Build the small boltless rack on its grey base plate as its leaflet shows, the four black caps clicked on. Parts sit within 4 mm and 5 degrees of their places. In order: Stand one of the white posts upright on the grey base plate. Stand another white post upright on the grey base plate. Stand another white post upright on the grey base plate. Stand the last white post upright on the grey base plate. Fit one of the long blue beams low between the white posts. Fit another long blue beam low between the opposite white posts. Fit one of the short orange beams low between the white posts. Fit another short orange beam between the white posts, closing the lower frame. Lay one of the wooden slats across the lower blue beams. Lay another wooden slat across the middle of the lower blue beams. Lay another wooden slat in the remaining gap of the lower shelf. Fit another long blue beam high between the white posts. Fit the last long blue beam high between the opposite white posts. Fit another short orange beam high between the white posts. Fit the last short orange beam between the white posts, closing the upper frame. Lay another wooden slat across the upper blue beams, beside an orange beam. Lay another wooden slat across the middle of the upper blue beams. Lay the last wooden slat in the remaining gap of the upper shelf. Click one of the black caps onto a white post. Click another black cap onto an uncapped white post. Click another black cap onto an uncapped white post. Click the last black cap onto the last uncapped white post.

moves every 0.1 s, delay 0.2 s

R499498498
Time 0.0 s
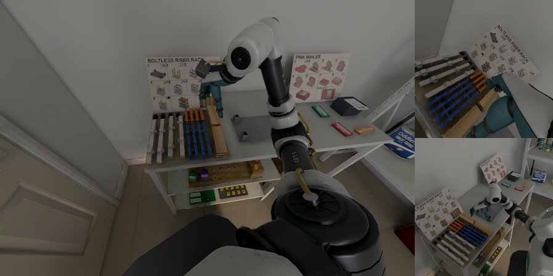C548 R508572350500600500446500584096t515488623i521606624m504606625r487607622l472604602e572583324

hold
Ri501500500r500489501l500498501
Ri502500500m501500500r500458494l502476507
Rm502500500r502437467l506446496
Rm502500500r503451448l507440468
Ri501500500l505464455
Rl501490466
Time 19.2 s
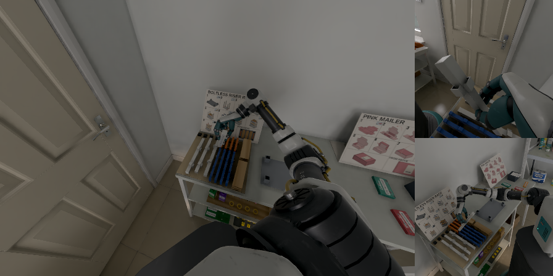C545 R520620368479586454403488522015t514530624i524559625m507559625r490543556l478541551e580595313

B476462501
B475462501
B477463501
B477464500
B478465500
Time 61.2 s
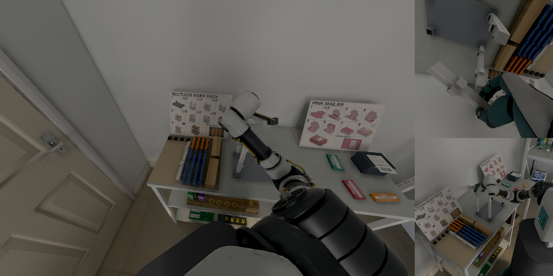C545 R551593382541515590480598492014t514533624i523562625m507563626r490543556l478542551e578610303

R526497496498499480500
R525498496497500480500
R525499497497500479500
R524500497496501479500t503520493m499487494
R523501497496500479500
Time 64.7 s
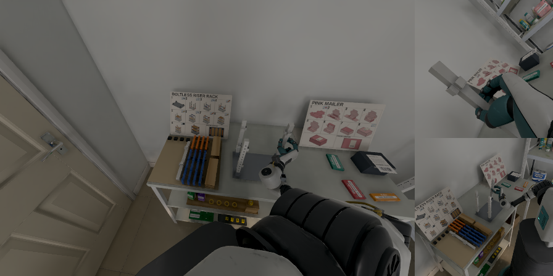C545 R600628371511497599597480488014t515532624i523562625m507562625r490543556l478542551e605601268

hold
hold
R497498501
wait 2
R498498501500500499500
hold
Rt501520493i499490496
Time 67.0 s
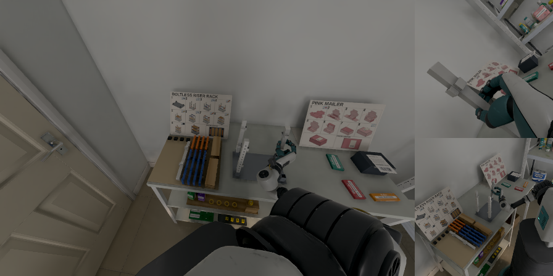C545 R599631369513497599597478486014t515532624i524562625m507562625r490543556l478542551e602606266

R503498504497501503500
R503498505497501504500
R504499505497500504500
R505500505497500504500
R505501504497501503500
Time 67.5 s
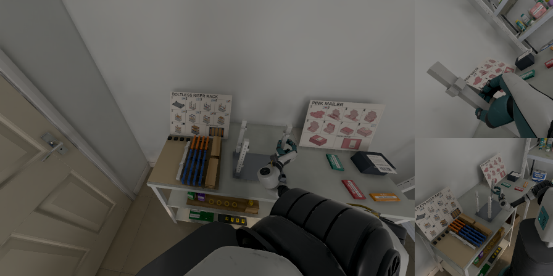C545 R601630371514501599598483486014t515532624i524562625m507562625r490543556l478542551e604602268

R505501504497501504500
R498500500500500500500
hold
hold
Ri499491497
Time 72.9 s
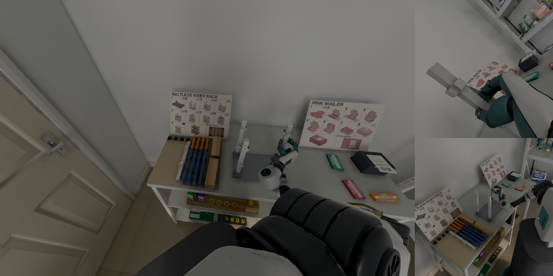C545 R601629370513496599597478487015t515532624i525562625m506562625r490543556l478542551e604603267

R497502499
R495501498
R494500497
R494499497499500501500
R497498499499500502500
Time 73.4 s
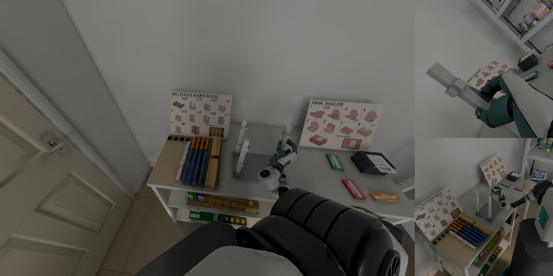C545 R599631369513496599597479487015t515532624i525562625m506562625r490543556l478542551e603605266

R500498502498500503500t503521493
R502498504497501503500
R503498505497501504500
R503498504497501504500
R504498504497500504500
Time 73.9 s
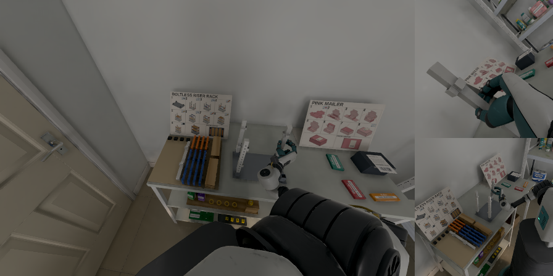C545 R600631370514501599598483487015t515532624i525562625m506562625r490543556l478542551e604603267

R504498504497500503500i498490497
R504498504497501503500
R503499504497501503500
R503499504497501504500
R503499504498500504500
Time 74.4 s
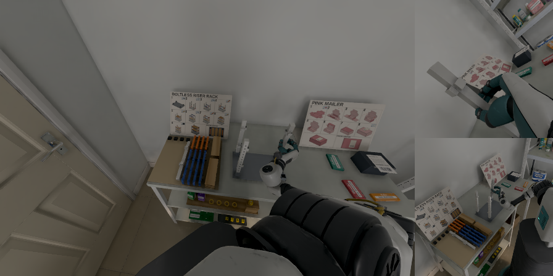C545 R603631371514506599598488486015t515532624i524562625m506562625r490543556l478542551e606598270

R503499504498500503500
R503500504497500503500
R503500504497500503500
R503500504497500503500
R503500504497500503500
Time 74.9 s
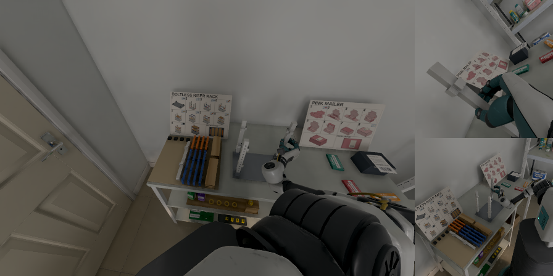C545 R605632373514511598599493487015t515532624i524561625m506562625r490543556l478542551e609594273

R503501504497501503500
R503501504498501503500
R503502504498500503500
R503502503498500502500
R502502502498500502500
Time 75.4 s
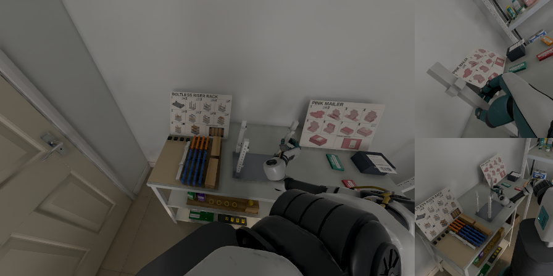C545 R607633375513516598599498487015t515532624i524561625m506562625r490543556l478542551e610590275

R501503501
R499504501
R499505500
R499505500
R499504500
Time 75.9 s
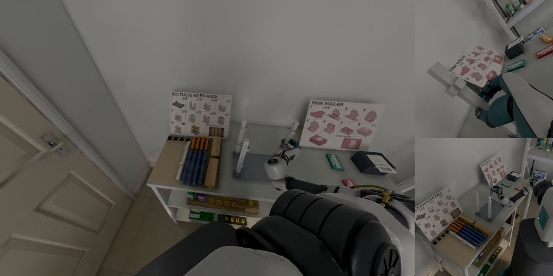C545 R608636376513517598599499486015t515532624i524562625m506561625r490543556l478542551e609592274

R498502500
hold
hold
Rt502520493i498490496m499489495
R499499499t501510497i499495498m499495498
Rt500499500i500501500m500501500
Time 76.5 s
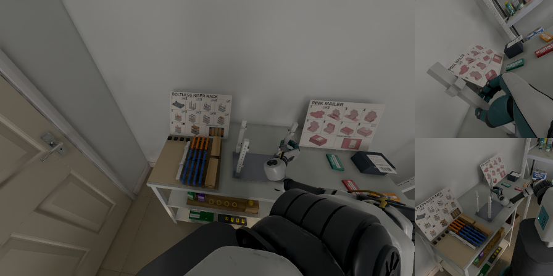C545 R608637376513517598599499486015t515532624i524561625m506561625r490543556l478542551e608594273

R498499499t500498500i500503500m501502500
R498498498t500496500i500504500m501504500
R497497490t500494500i500506500m500506500r500499502l500499502
R496495481t500495500i500504501r500499504l500499503
R493495473500501503500t500498500r500497505l501498506
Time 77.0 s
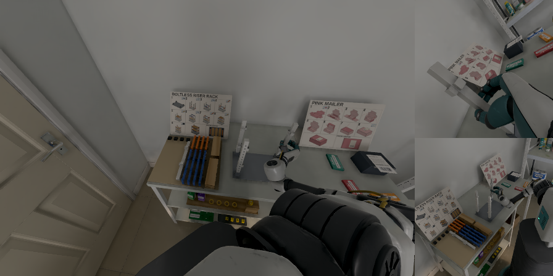C545 R608637373514517598599499486027t515526625i524568625m507567625r490542557l478541552e609593273

R490495471501504507500r500499506l500499504
R488497474501507512500i499500500l500500502
R487499479500509515500r500501503l500500502
R486500484500510517500r500500502
R485502487500511518500r500500502
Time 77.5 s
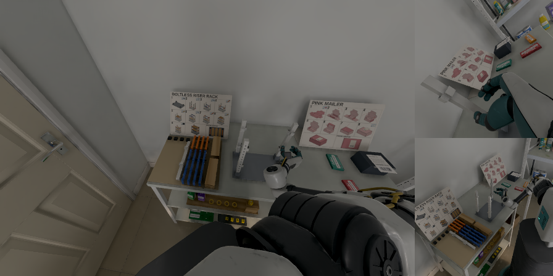C545 R604636361519520596596515478029t515525625i524569626m506569626r490541564l478540557e613585273

R484503488500512518500l501500501
R483503489500512518500
R482503489500512518500
R481503490500512517500l500499501
R480504490499512517500
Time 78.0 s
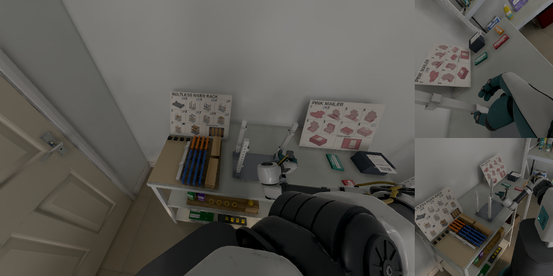C545 R598638356529526592584540462029t515525625i523569626m506569626r490541566l479540559e613584276

R479504490499512517500
R478504490500512517500
R478505490500512517500
R477505490499513517500
R476504490499513517500e498495514
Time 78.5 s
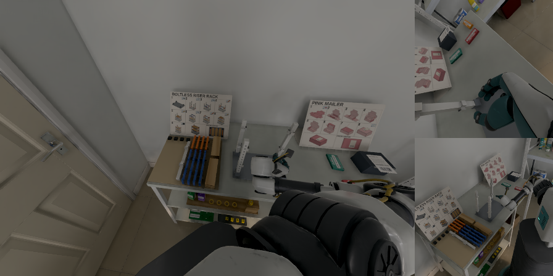C545 R589641350538536585560560447029t515525625i523569626m506569626r490541566l478539559e611587278

R474505490499513517500e496504507
R474505490499513517500e495509505
R473506490499513516500e492517499
R472506490499514516500e491517499
R470507491499514516500e489520498
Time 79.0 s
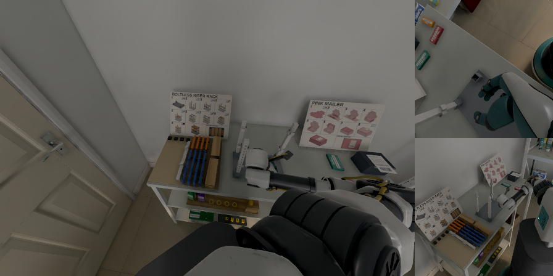C545 R578644344544550574526572436029t515525625i523569626m506569626r490541566l478539559e609590281

R469506491498514516500e488520500
R468506492498514516500e487521499
R468506492498514516500e486520499
R467506493498514516500e485521499
R467507494498514515500e484520500
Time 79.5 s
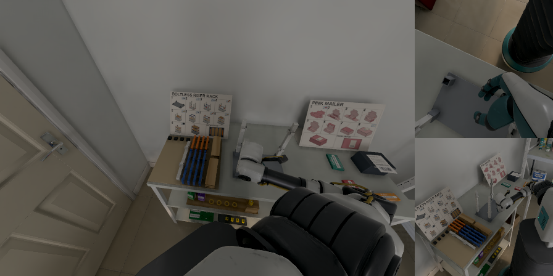C545 R564648339545564562491573432029t515525625i523569626m506569626r490541566l478539559e603601279

R466507495497514515500e483520501
R465507496497515515500e483519502
R465505498497514514500
R466505499497514514500
R466504501497513513500
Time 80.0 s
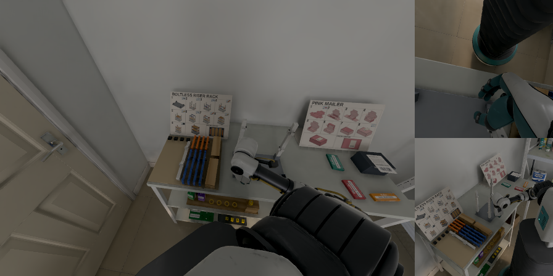C545 R550652337542576550461564434029t515525625i523569626m506569626r490541566l478539559e593612279

R466503504497514512500
R465503507496514512500
R465502511496514512500
R465501515496514511500
R464501518496514511500
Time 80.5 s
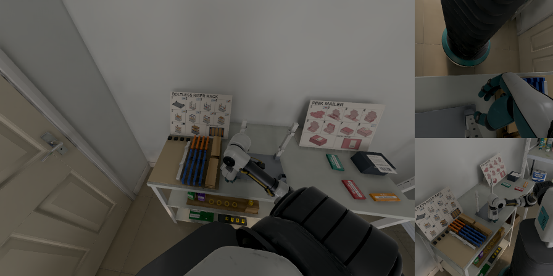C545 R535654338535587536435550443029t515525625i523569626m506569626r490541566l478539559e581621281

R463500522495515510500
R463500524495515510500
R463499525494515509500
R463499525494514509500
R462498527494515509500
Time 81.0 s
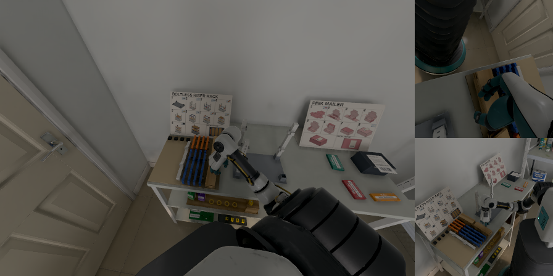C545 R516655349526595519415532459029t515525625i523569626m506569626r490541566l478539559e563626288

R460498528494515509500
R457498530494516509500
R454498531493516509500
R451497532492517509500
R451497532492518508500
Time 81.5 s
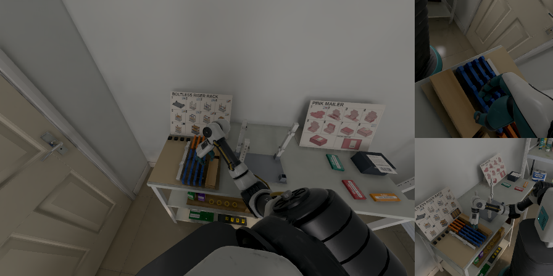C545 R498655361516599503404516477029t515525625i523569626m506569626r490541566l478539559e543625299

R450497532492518508500
R450499531492518507500
R455503527493516507500
R462509521495513505500
R476517513497509504500
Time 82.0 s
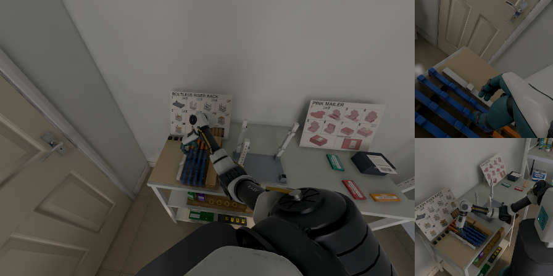C545 R474655375503599486400503504029t515525625i523569626m506569626r490541566l478539559e524615310

R488521506
R498516501
hold
hold
hold
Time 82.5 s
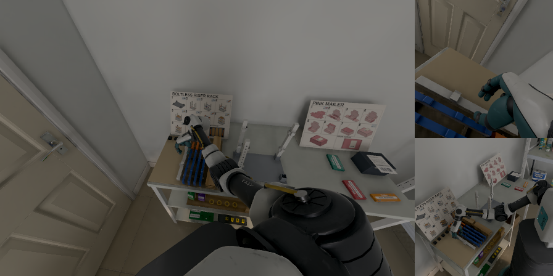C545 R468663378498598483401500512029t515525625i523569626m506569626r490541566l478539559e519612312

hold
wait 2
R501499498
hold
hold
R500497498
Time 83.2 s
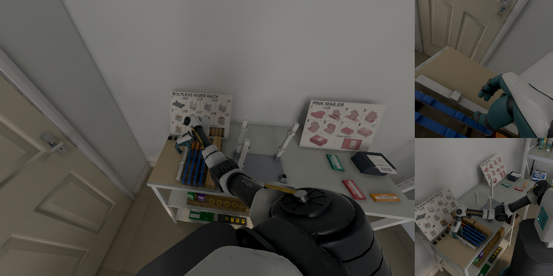C545 R468663378498599483401500512029t515525625i523569626m506569626r490541566l478539559e519612312

hold
hold
R497502499499501493500
R495506500498501485500
R492508500497500481500
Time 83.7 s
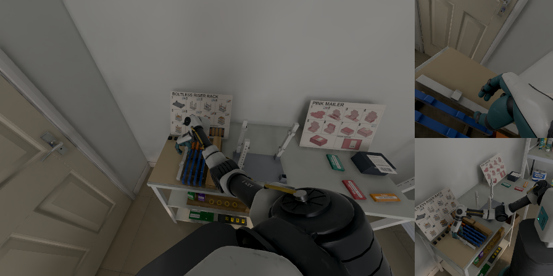C545 R468663378500599483401502512029t515525625i523569626m506569626r490541566l478539559e518612312

R493509500497500481500
R495509499498500487500
R498509498
R500509498
R500507499501500501500
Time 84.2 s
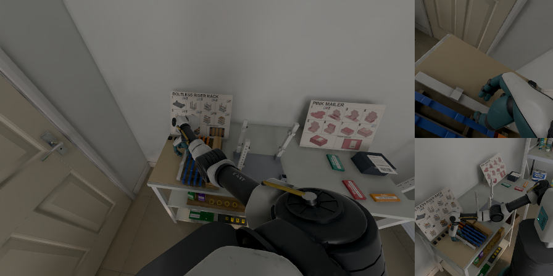C545 R467668378523595479404526512029t515525625i523569626m506569626r490541566l479539559e507601316

R499503499501500504500
R498501499502500507500
R498500498502500510500
R498500498502500511500
R499500499502500512500
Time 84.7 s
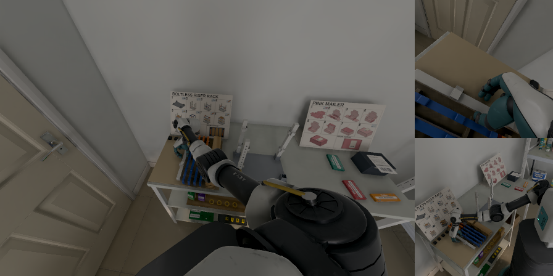C545 R466671379516597480403519512030t515524625i523569626m506569626r490541566l479539559e509604315

R499500499502500512500
R499501499501500510500
R499501498501500507500t500501500
R499501498500500504500
R499499498
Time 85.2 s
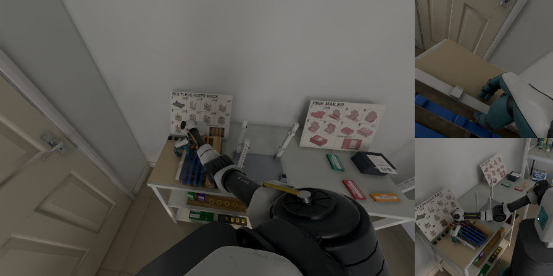C545 R464672379499598483401501512029t515524625i523569626m506569626r490541566l479539559e514608314

hold
R500498499t500506500i500494500m500495500
hold
Rt500501500i500493500m500494500
Ri500493500m500494500
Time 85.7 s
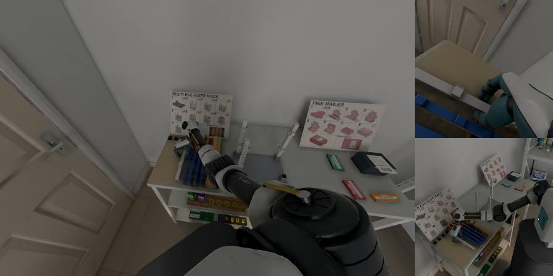C545 R464672379498598482401500512020t515529625i523563626m506565626r490541566l478539559e515609314

Ri500493500m500494500
Ri500499499m500494499
Rm500494499
Rt500508499i500495499m500498499
Rt501517496i499490498m499495498r500500498l500500498
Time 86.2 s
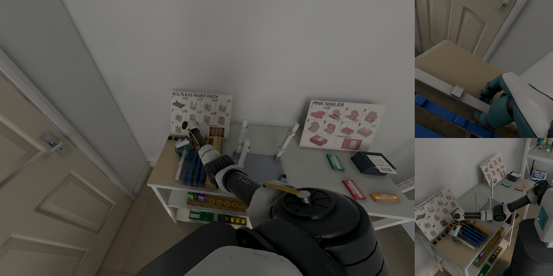C545 R464672379498598482401500512018t515525625i524559625m506558626r490541566l478539559e515609314

Rt502525492i498487496m499491495r500500497l501500497
Rt502526491i497487495m499490494r500500497
Rr500500497l501501497
Rt503524492r500500497
Rr500500497l500501498
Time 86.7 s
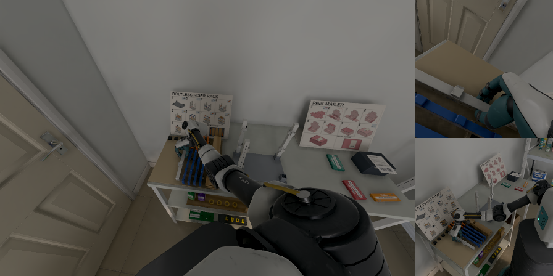C545 R464672379498598482401500512014t514528625i524557626m506558625r490540562l479539556e515609314

Rr500500497l500500498
hold
R500496498r500501497l500501498
R500489498
R500480499
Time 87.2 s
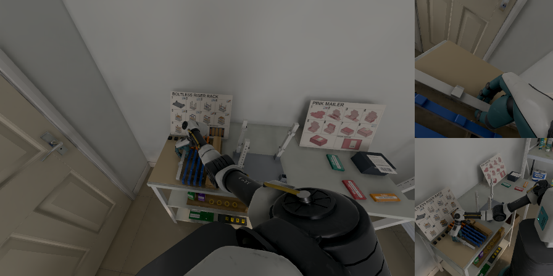C545 R464672379498598482401500512014t514528625i524557626m506558625r490541558l479540553e515609314

R503469502501501499500i497486495m500490496r499501499l500501499
R509461506501501498500
R517455512501502497500
R524452518502503496500
R529451521502504495500
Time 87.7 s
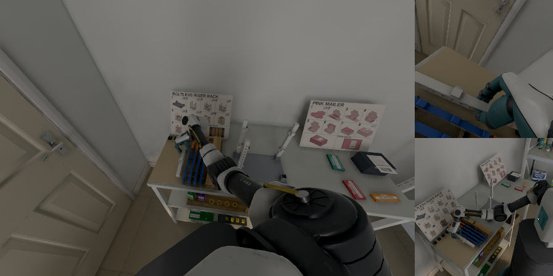C545 R468659381500599484401502514014t515528625i524557626m506558625r490542556l478542551e518610314

R532451521503504494500
R533450521503504494500
R534451519503504494500
R535452519503505494500
R536452518504505494500
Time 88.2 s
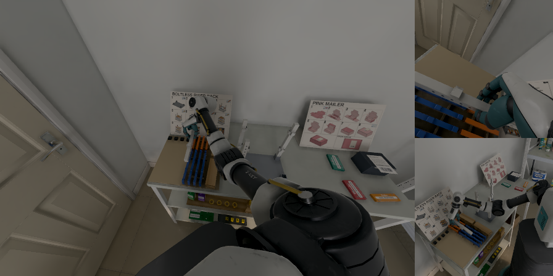C545 R484635393508599488403511521014t515528625i524557626m506558625r490542556l478542551e524603321

R537453517504505494500
R537453516504505494500
R539453514504506495500
R539453513505506495500
R541455511506507496500
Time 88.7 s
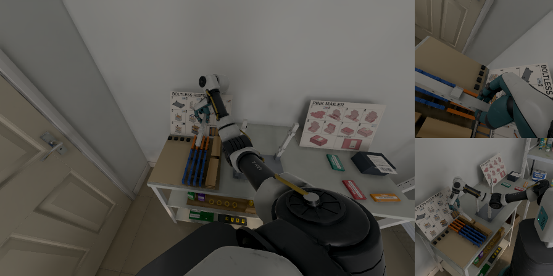C545 R500615401516599493406517530014t515528625i524557626m506558625r490542556l478542551e531594328

R543456508507507495500
R546460504508507495500t504524492i497485494r500501499
R548462501509507494500
R550468494511508493500
R550472487512509491500
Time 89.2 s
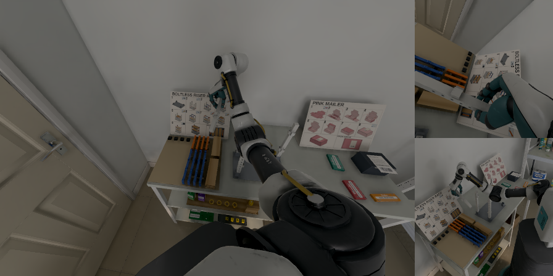C545 R522596406523597503412519542014t515528625i523557626m506558625r490543556l478542551e542588332

R547479479513510488500
R542483473513510487500
R536488469512509485500
R531490468511509485500
R527493470509509484500
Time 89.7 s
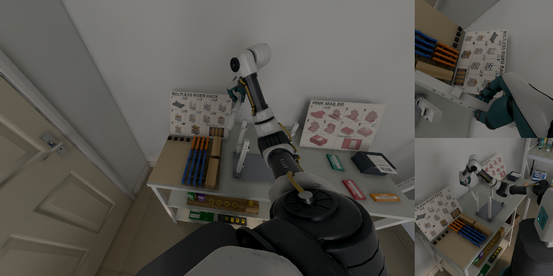C545 R544587397542589518423524560014t515528625i523557626m506558625r490543556l478542551e565592325

R525497472508509485500
R523501475506508485500
R522505478506508485500
R521509479506508484500
R520512480506509484500
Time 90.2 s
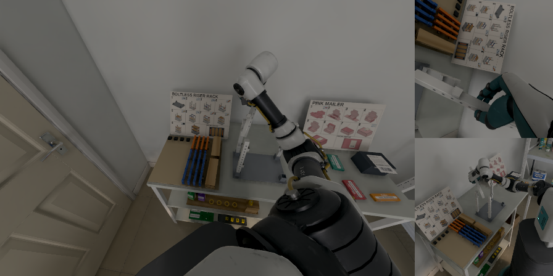C545 R557586386565573522440532573014t515528625i523557626m506558625r490543556l478542551e583591315

R521516479506509484500
R521519478507510483500
R523522476507509482500e530487475
R522524474507509482500e524491476
R524524473508509482500t502524492i497484493m499492496e526484477
